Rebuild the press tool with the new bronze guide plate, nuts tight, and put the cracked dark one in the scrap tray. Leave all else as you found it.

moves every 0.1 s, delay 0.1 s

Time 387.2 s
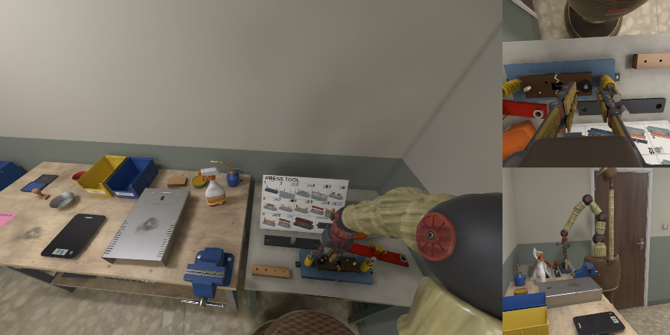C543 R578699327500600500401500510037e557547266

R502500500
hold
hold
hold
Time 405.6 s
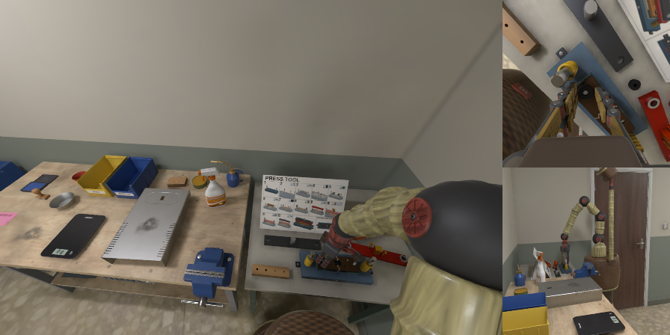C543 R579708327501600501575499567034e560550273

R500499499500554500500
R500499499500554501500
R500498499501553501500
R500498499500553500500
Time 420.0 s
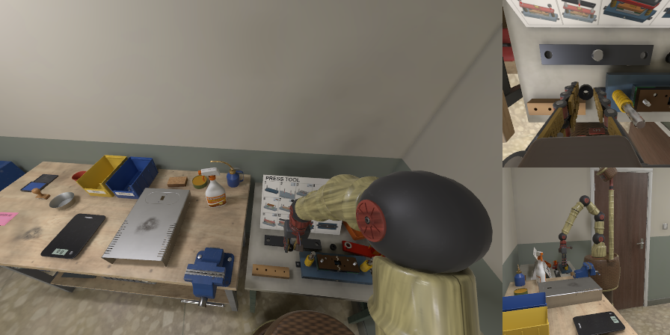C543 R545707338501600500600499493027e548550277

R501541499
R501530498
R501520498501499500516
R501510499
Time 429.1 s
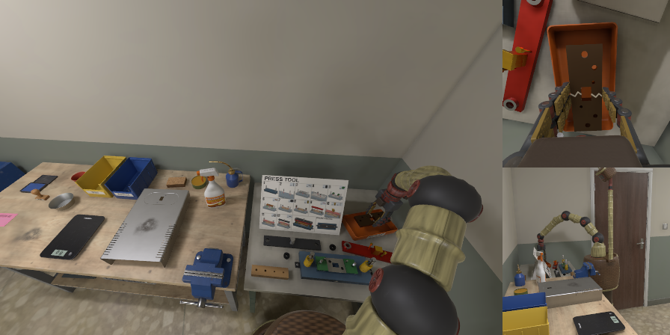C543 R659712377500600500482500598057e603584308

hold
hold
hold
R498503498
R497512497500499499500
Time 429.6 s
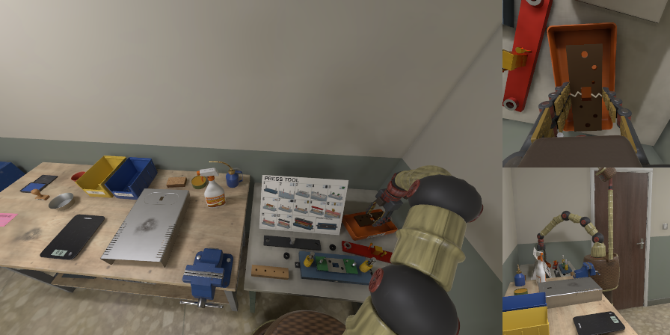C543 R659712377500600500482500598057e603584308

R497520496
R498520498
R498516499
R499514500500500500514
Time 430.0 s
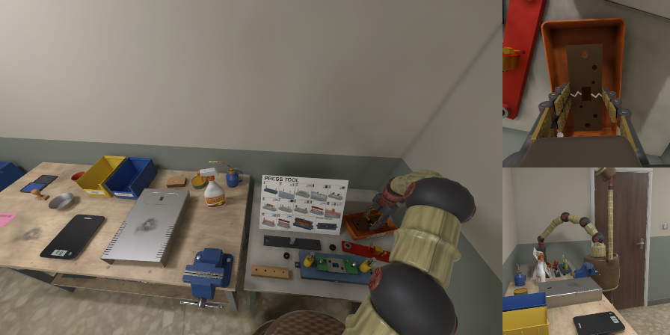C543 R658721377500600500482500598057e604589310

R499506499500500500508
R498501498
hold
hold
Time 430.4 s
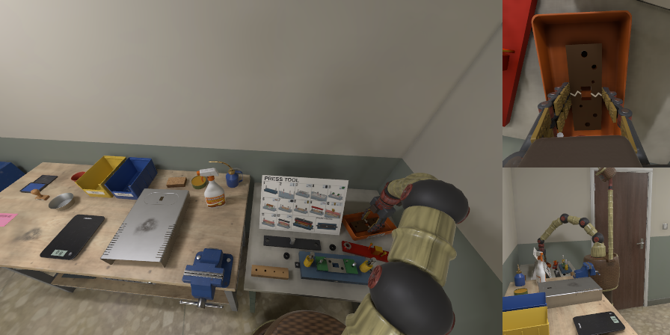C543 R658725377500600500482500598061e605591312

R499501498500500500500
hold
hold
hold
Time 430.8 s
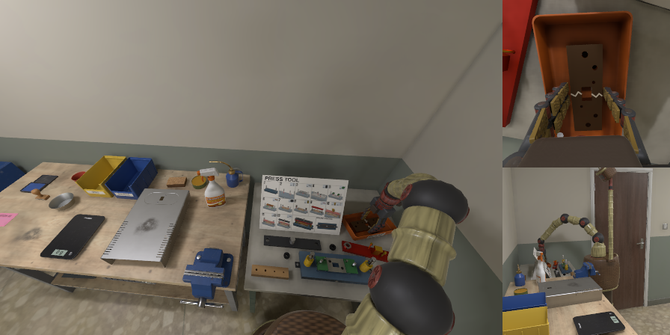C543 R658726377500600500482500598065e605592312

hold
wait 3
R498498498
hold
hold
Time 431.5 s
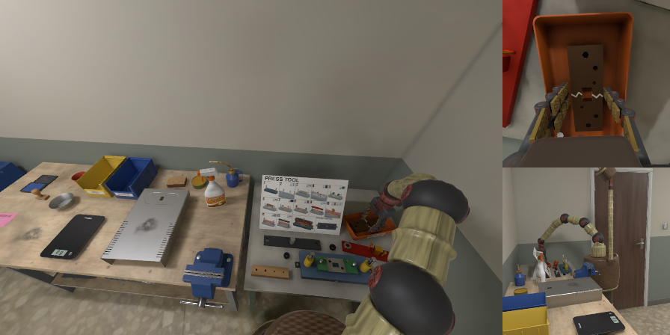C543 R658726377500600500482500598065e605592312

hold
R499486500
R499471499
R500455499
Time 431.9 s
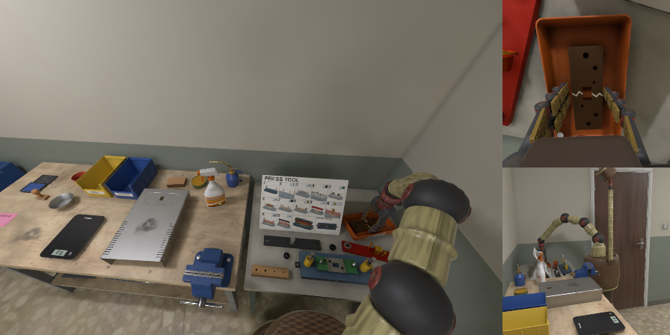C543 R658722377500600500482500598065e605591311

R499448498
R499443499
R499443499
R500442500
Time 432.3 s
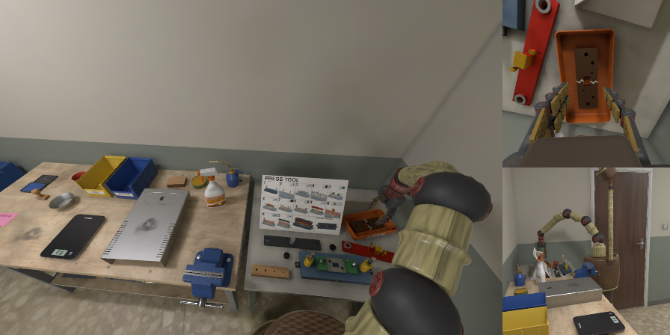C543 R658701377501600501482499598065e601579306

R499442500
R495442501
R490444504
R482448509500501500500
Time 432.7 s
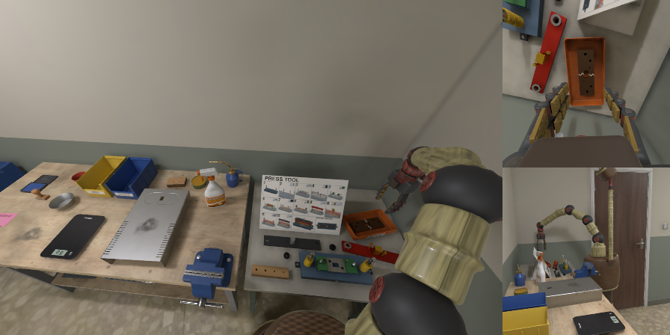C543 R657677377501600501482499598065e596570301

R473456514500502500500
R463466519499502500500
R456476523499503501506
R452485526500503501500
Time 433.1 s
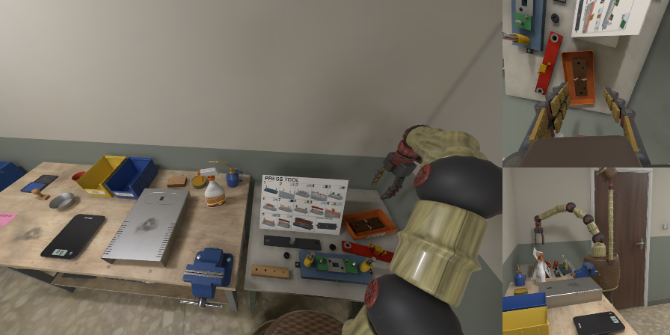C543 R645660385501600500484500599065e588563300

R451491526500503500500
R451494526500503500500
R451495526
R451495526501502501500
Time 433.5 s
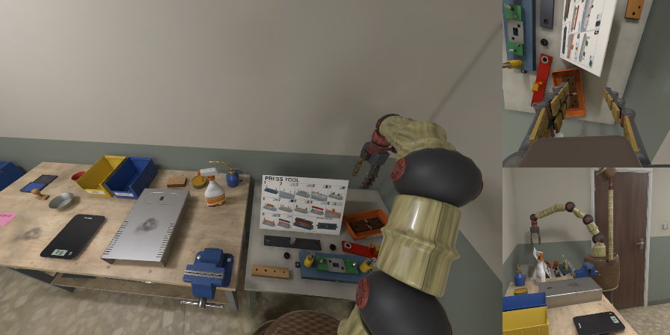C543 R624657396501600500489500599065e580562303

R450496526501503501500
R450495526501503501500
R450496526500503500500
R451495526500503500500
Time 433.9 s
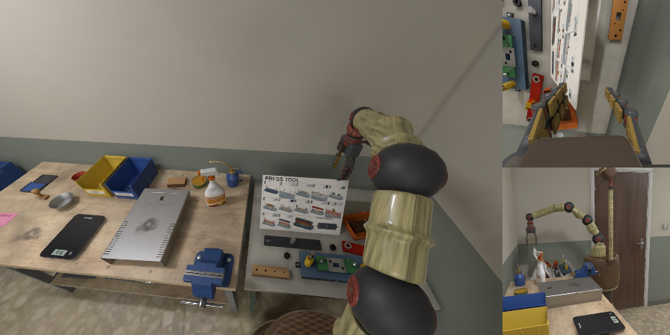C543 R604656408500600500493500600071e572564309

R451495527501503501500
R451496527501503501500
R451499526
R452504526500502500500
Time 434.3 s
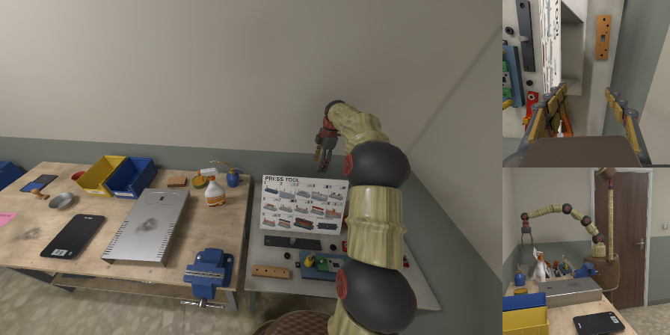C543 R583655420500600500497500600071e564568316

R453511525501503500500
R456521523501503501500
R461529520501502501500
R470538516501502501500
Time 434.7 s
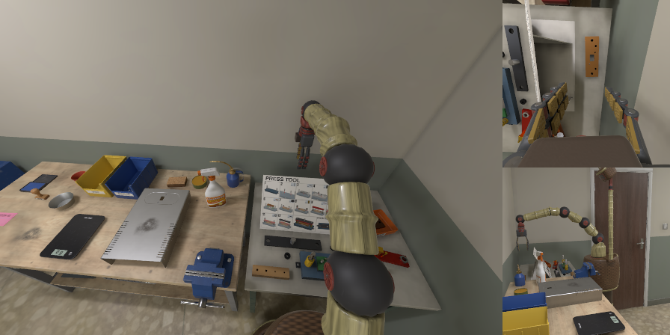C543 R563661431501600500501500600071e556576325

R478545512
R486551507
R493554504
R498555501
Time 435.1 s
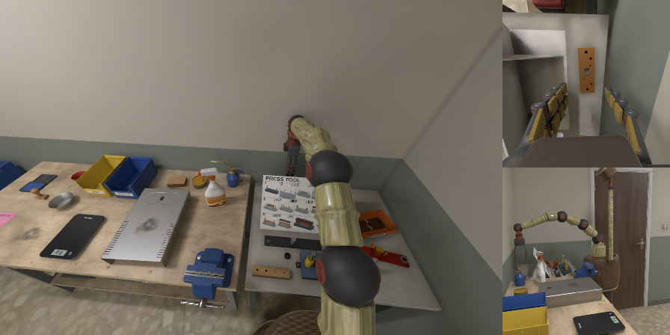C543 R554682436500600500503500600071e551586332

R501554499501500500500
R502553497
R502550498
R501540498
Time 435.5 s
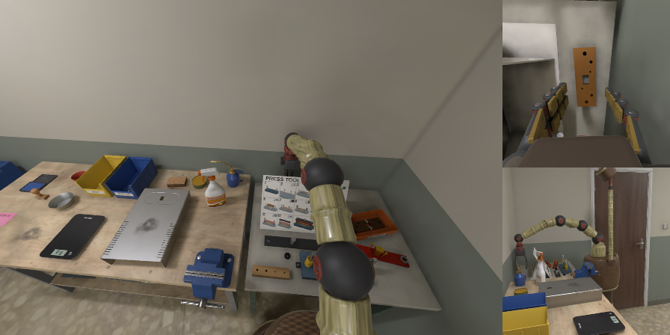C543 R553705436500600500503500600071e551596337

R501527498
R501512498
R502503498
hold
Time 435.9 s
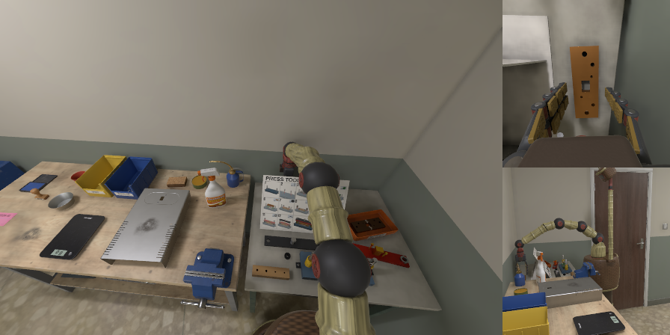C543 R553716436500600500503500600071e551602339

hold
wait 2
R502498498
hold
R502498498
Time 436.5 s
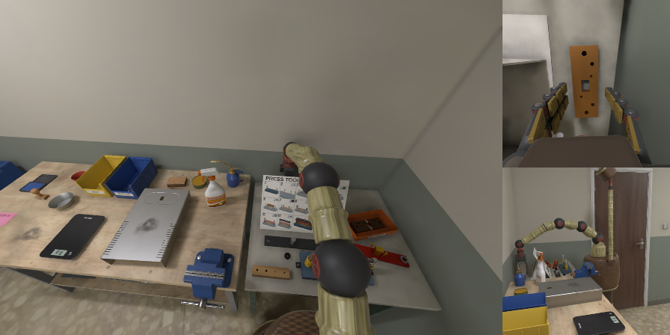C543 R554716436500600500503500600071e551602339

hold
hold
hold
R499509498500501500500
R498519498
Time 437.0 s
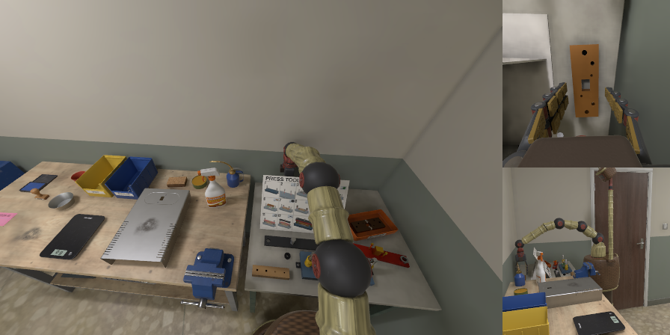C543 R554716436500600501503499600071e551602339

R498524498
R500519499500500500474
R501511499
R501504498
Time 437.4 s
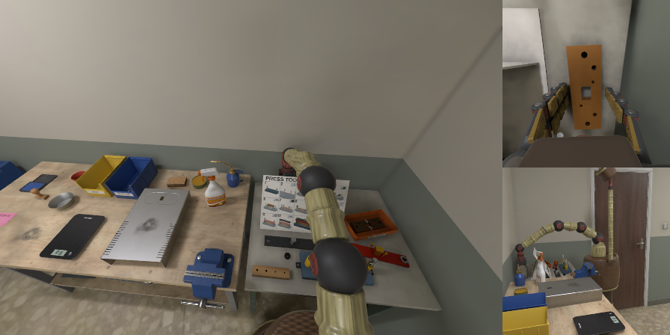C543 R553726436501600500504500600071e551608341

hold
hold
hold
hold
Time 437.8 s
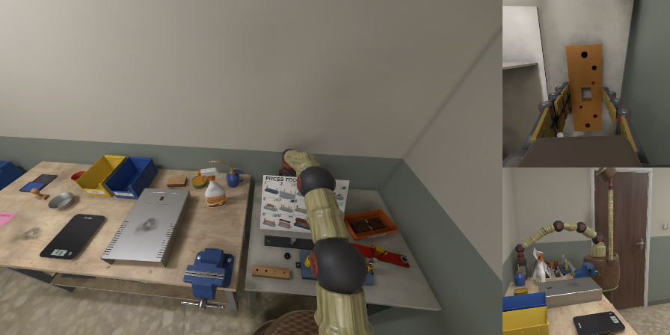C543 R553727436501600500504500600057e551608342

hold
hold
R501488499
R501477499
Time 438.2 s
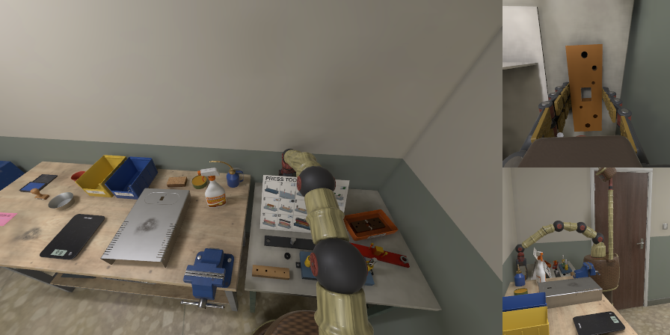C543 R553727436501600500504500600057e551608342

R501469500
R501469499
R501477498
hold
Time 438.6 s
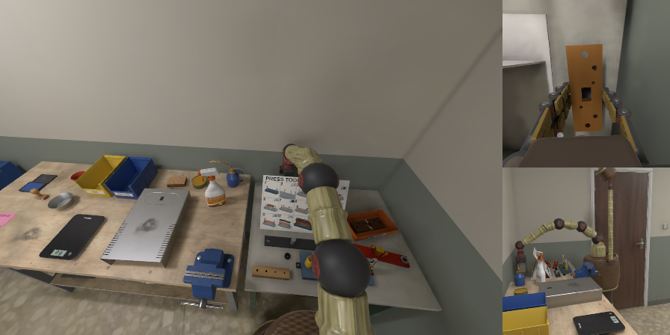C543 R553718435501600500504500600057e551603339

R500493500
hold
hold
R501494498
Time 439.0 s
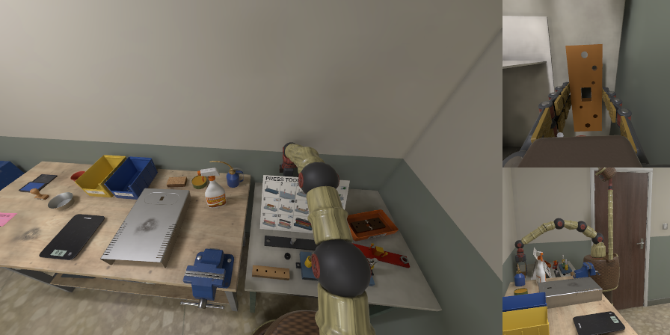C543 R553717435501600500504500600057e550602339

hold
R502493498
hold
R501494498
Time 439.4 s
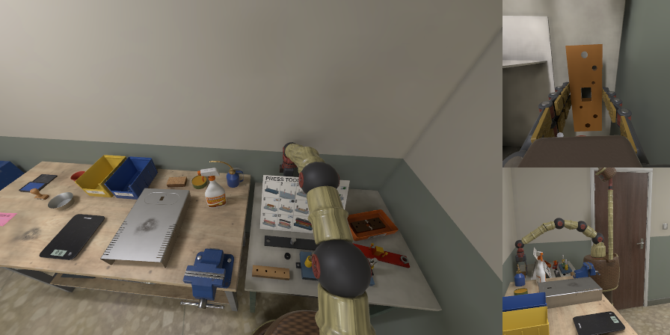C543 R553716435501600500504500600057e551602339

hold
hold
R501482499
R501468499
R501452499
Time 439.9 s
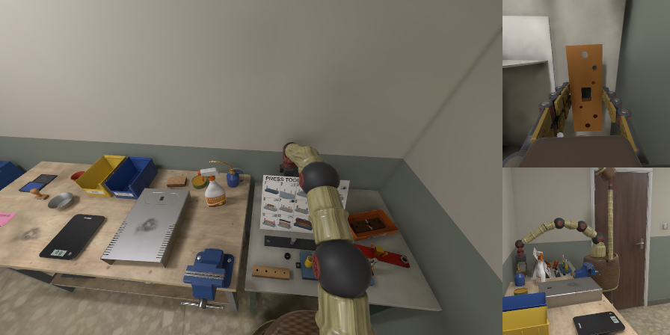C543 R553715435501600499504501600057e551601338

R501445498
R501440499
R501439499
R501439499
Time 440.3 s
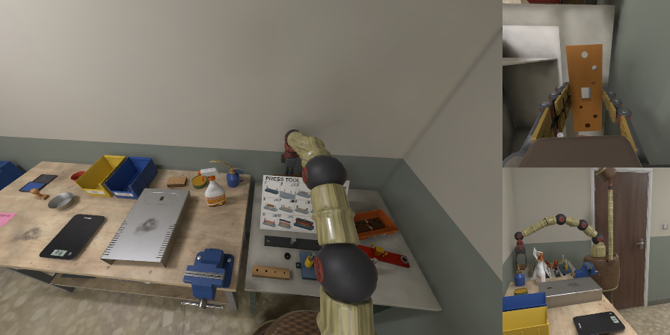C543 R553695435501600500504500600057e551591334

R501439498
R502439494
R504441489500501501500
R508449480
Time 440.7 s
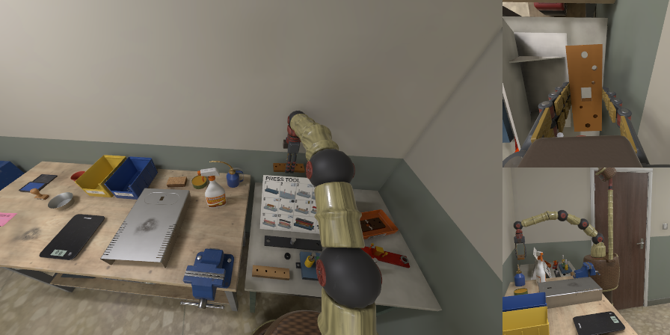C543 R553671434501600500504500600057e551582329

R513459470
R517472459
R519482453500501500500
R520493448
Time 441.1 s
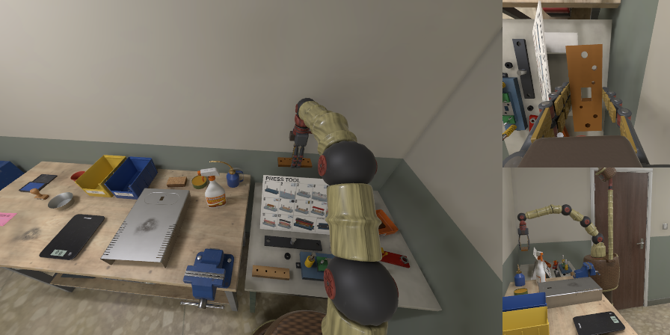C543 R558655423500600501504499600057e553568317

R520499447
R521503447
R521503448499501500500
R521502448
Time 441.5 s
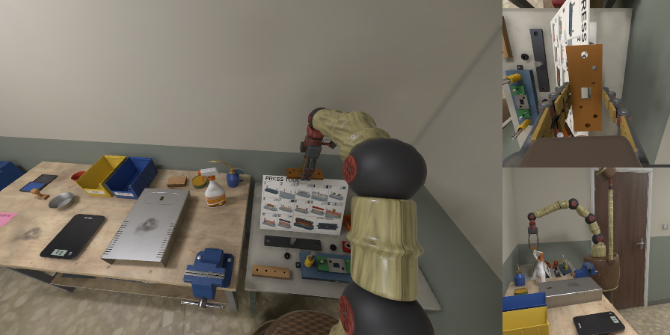C543 R566656402500600501505499600057e555555300

R520502447
R520503446499501500500
R521503447
R520503448
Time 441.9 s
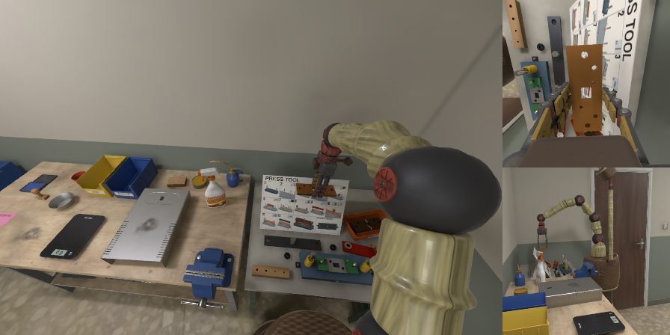C543 R574659380500600501507499600057e557548283

R520503448
R520504447499501499500
R520505447
R519510449499501500500
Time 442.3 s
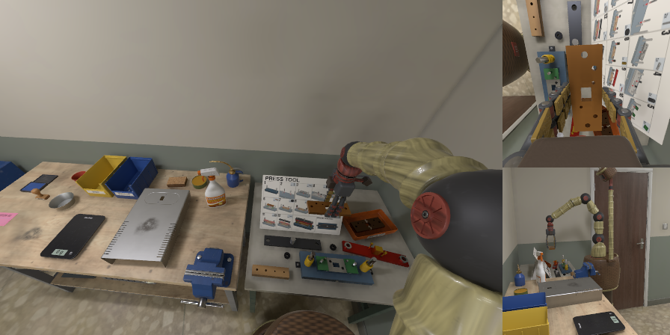C543 R583663358500600501508499600057e557543268

R518515452
R517524455
R516530460
R512538466499501500500
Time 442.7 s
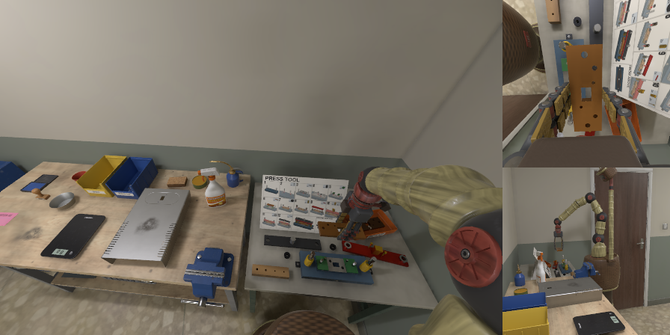C543 R591671338500600501509499600057e556542258

R509543473
R506546481
R504545488
R502536493
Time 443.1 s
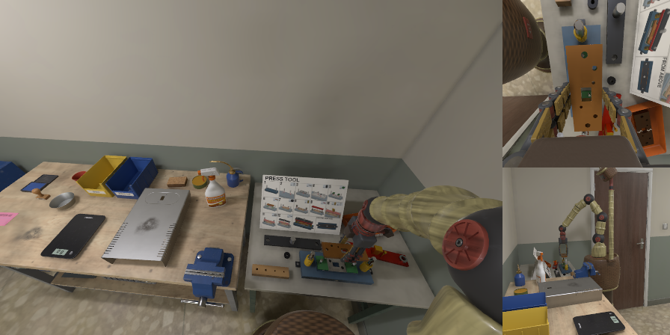C543 R595691326499600501510499600057e561546263

R500524497
R499509499
R499500499
hold
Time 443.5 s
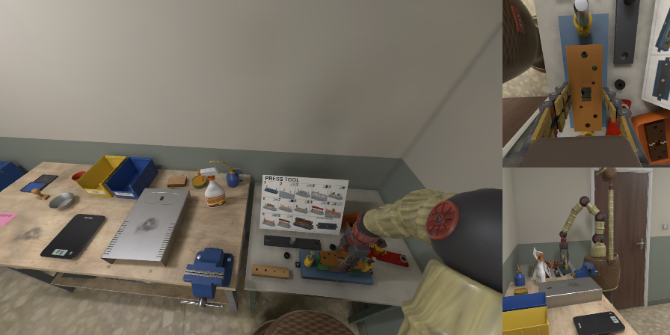C543 R596704324500600500510500600057e565550270

hold
hold
hold
R499496499
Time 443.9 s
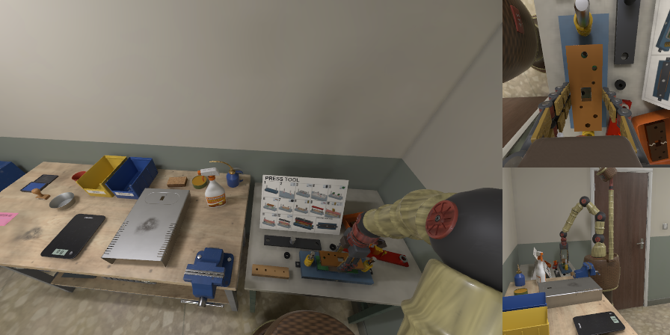C543 R596704325500600500510500600057e565550270

R498497500
hold
hold
hold
